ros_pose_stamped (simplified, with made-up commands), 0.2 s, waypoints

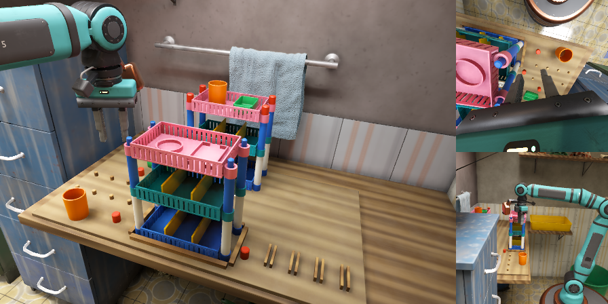R 485 14 262, 0 0 -100, -64 77 0, 35. Camera 111 -514 563, 75 46 -48, 55 -84 5
pose: {position: {x: 0.4848, y: 0.0141, z: 0.2621}, orientation: {x: -0.342, y: 0.940, z: -0.002, w: 0.001}}
gripper: {position: 0.0355}

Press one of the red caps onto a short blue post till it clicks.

pose: {position: {x: 0.4764, y: 0.0334, z: 0.1911}, orientation: {x: -0.422, y: 0.906, z: -0.002, w: 0.001}}
